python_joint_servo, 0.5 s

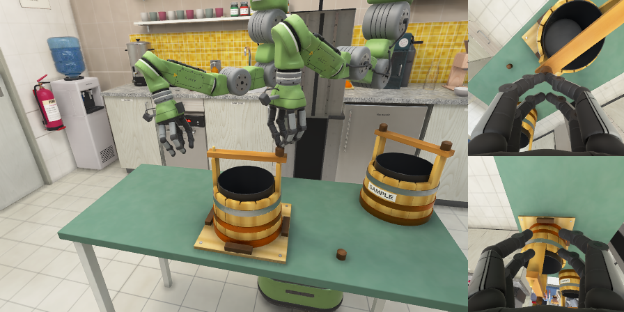R joints 40 -3 79 35 87 -155 -145, 467 -419 1044, 13 31 -94, -99 3 -13, 40, tips 19 -28 146, 18 28 147, -18 28 146, -18 -28 146. L joints -36 16 79 17 121 147 -154, 494 -100 1101, 0 0 -100, -65 -76 0, 0, tips 19 5 147, 18 -9 147, -18 -8 146, -18 8 146. Torso joints 793. Base. Camera 1165 -73 1370, -88 -22 -43, -23 97 -4
right.servo_j([0.701, -0.057, 1.382, 0.615, 1.518, -2.706, -2.533])
right.gripper.move(0.040)
right.move_thumb(0.019, -0.028, 0.146)
right.move_index(0.018, 0.028, 0.147)
right.move_middle(-0.018, 0.028, 0.146)
right.move_ring(-0.018, -0.028, 0.146)
left.servo_j([-0.622, 0.276, 1.387, 0.303, 2.110, 2.562, -2.693])
left.gripper.move(0.000)
left.move_thumb(0.019, 0.005, 0.147)
left.move_index(0.018, -0.009, 0.147)
left.move_middle(-0.018, -0.008, 0.146)
left.move_ring(-0.018, 0.008, 0.146)
torso.move(0.793)
base.move(0.000, 0.000, 0.000)

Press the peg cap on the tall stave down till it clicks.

right.servo_j([0.699, -0.044, 1.370, 0.611, 1.513, -2.702, -2.535])
right.move_thumb(0.019, -0.027, 0.146)
left.servo_j([-0.622, 0.273, 1.330, 0.336, 2.139, 2.522, -2.662])
left.move_thumb(0.019, -0.023, 0.128)
left.move_index(0.018, 0.030, 0.120)
left.move_middle(-0.018, 0.030, 0.121)
left.move_ring(-0.018, -0.030, 0.121)
